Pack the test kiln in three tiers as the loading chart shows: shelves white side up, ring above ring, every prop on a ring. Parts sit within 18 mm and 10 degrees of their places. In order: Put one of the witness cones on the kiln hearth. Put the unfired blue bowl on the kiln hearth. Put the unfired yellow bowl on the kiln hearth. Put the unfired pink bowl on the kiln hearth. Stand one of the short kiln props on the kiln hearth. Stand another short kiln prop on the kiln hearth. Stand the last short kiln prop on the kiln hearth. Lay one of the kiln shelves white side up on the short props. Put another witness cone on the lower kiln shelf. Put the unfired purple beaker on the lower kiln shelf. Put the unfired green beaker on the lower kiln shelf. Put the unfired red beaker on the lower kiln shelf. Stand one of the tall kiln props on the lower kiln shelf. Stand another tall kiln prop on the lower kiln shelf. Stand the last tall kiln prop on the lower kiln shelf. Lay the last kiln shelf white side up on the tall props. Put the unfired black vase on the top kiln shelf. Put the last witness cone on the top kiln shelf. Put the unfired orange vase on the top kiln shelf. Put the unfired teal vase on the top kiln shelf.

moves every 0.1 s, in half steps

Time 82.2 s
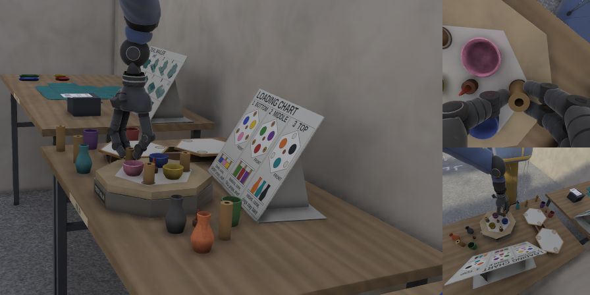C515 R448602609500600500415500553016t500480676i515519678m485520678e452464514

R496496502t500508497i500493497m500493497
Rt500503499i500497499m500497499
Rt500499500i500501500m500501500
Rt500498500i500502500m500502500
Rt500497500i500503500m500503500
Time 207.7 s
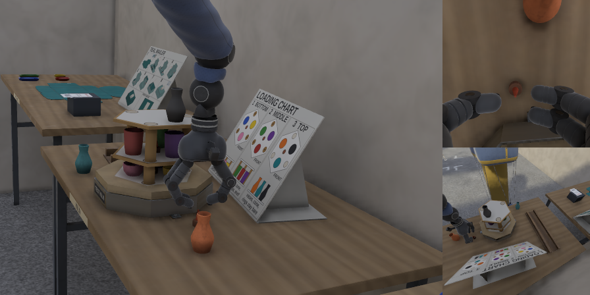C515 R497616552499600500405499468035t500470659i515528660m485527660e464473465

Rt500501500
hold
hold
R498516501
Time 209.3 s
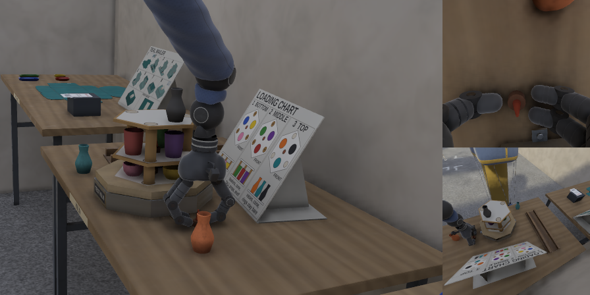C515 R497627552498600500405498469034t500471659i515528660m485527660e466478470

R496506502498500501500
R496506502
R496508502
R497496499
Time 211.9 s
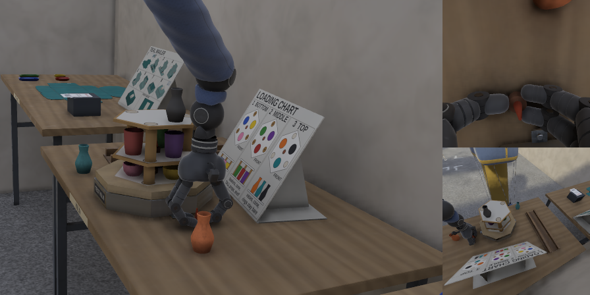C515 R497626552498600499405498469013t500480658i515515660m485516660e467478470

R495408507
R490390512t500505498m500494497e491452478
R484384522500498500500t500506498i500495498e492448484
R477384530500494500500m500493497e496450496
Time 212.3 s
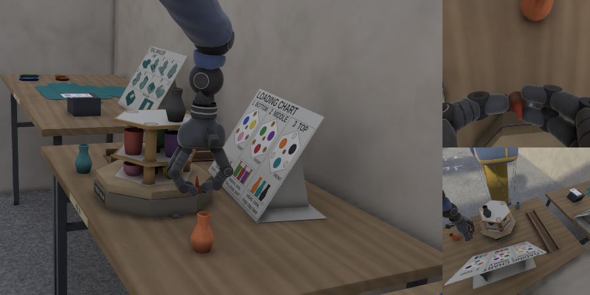C515 R495606555499600500405499468013t500480658i515515660m485516660e464468465

R470390533498490501500t500507497i500494497e498454501
R465390538498488501500e500454504
R459394539499486503500e501456511
R454394541499484503500e502456513
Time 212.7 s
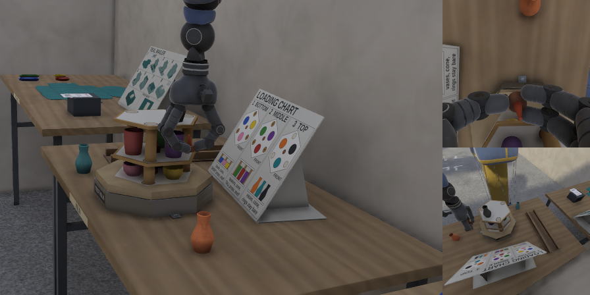C515 R489583562499600500408499460012t500480658i515515660m485516661e463458465

R450396539499482503500e500458509
R448396539498484501500e501452511
R449398541498486501500e503452519
R452402551499486503500e506446530
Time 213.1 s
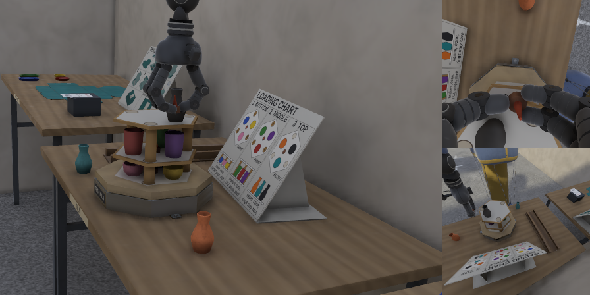C515 R479562569500600499413499450012t500480658i515515660m485516661e463448467

R454414568499488503500e511420557
R455432585e513398583
R460464594e519422596
R466498593e526470592
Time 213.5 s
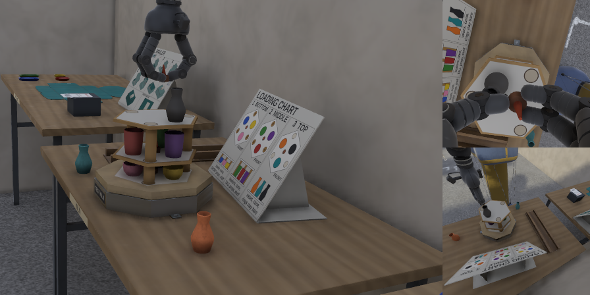C515 R471549583499600499416499446012t500480658i515515660m485516661e466430484

R473542576501498502500e532516578
R481570556e531540563
R489584532e526550543
R493580513t500506498m500492496
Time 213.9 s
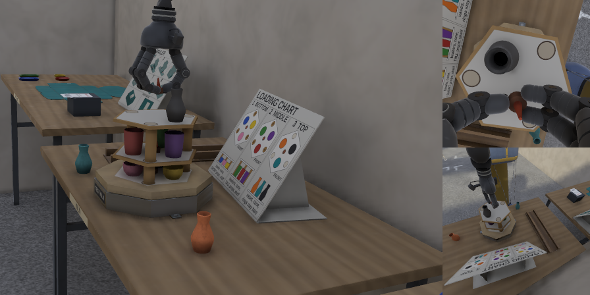C515 R466561598498600498416497445012t500480658i515515660m485516661e473435499

R495566503
R497548499e510550497
R497526499t500505498m500493496e506542490
Rt500504499i500496498m500494497e502522490
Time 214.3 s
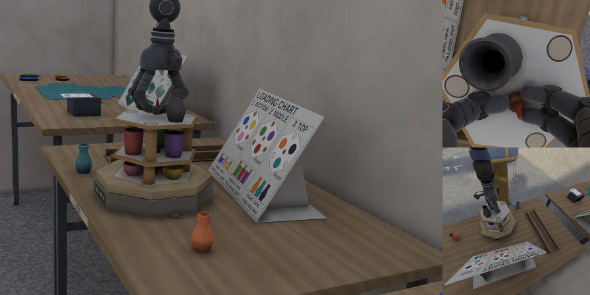C515 R466573598498600499416498445012t500480658i515515660m485516661e475444501

hold
hold
hold
R498502501
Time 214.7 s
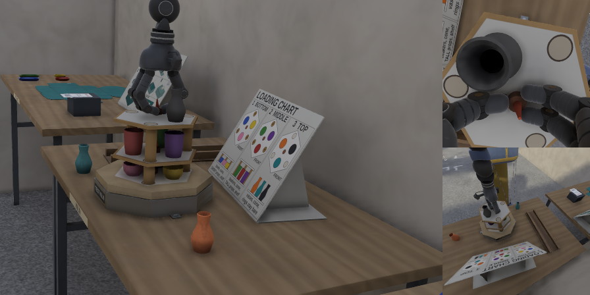C515 R466573598498600499416498445013t500480659i515515660m485516661e475444500

R498506501
R497506499
R497506499
R498506501
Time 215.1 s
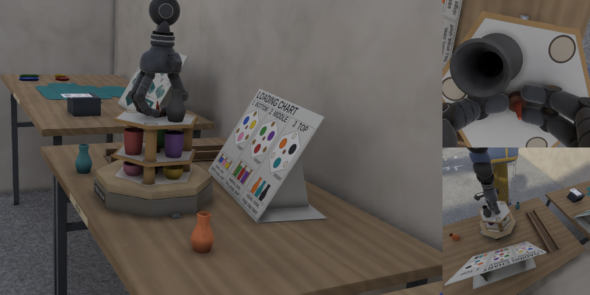C515 R466574598498600499416498445013t500480659i515515660m485516661e475445500

R496508502
R496496502t500505498i500495497
hold
hold
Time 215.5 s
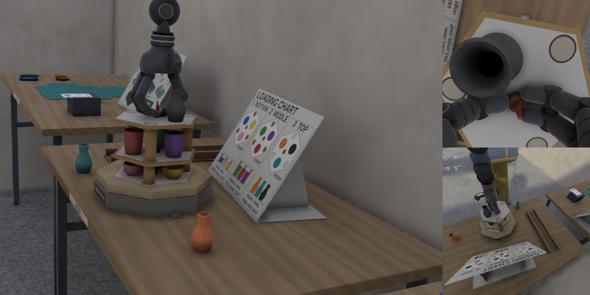C515 R466574598498600499416498445012t500480658i515515660m485515660e475445500

hold
hold
hold
Rt500502499i500498499m500497498
Rt500499500i500499500m500499500
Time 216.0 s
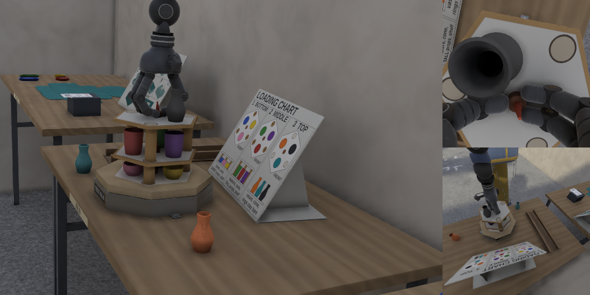C515 R466574598498600499416498445012t500480658i515515660m485515660e475445500

Rt500498500i500502500m500502500
R498494501t500497500i500503500m500503500
R498486501t500497500i500505500m500505500
R496474502t500493500i500510500m500509500
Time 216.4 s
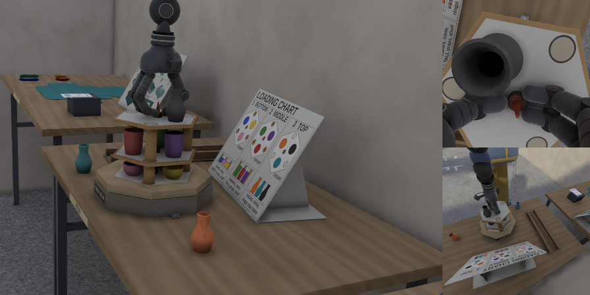C515 R466573598498600499416498445019t500477659i515517660m485518661e475445500

R496462502t500490500i500513500m500513500
R496452502t500493500m500510499
R498448501
R498450501e491474496
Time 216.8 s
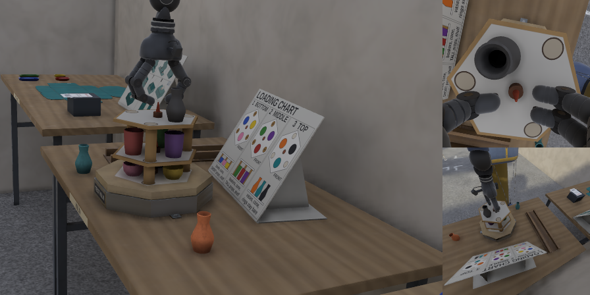C515 R466565598499600499416498445039t500468659i515530660m485530660e474440498

R498468501
R496486502
hold
hold
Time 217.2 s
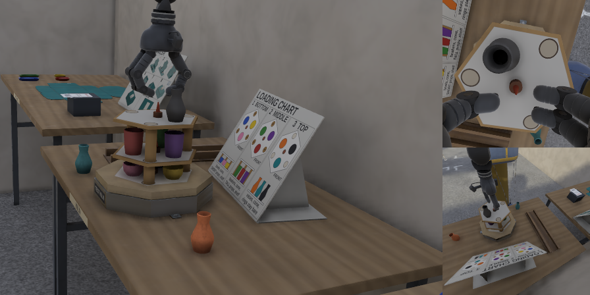C515 R466561598498600499416498445040t500468659i515530660m485531660e473437498

Rm500500501
Rt500493507i500507507m500507507
Rt500477517i500526517m500525517
Rt500457519i500546518m500546518
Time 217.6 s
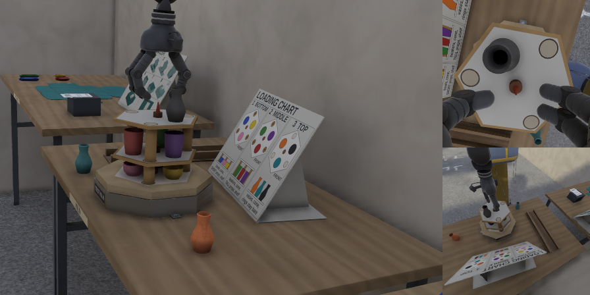C515 R466561598498600499416498445072t500453672i515547673m485547673e473437498

Rt500451511i500550510m500549510
Rt500469503
Rt500482497m500515498
Ri500504499m500505499
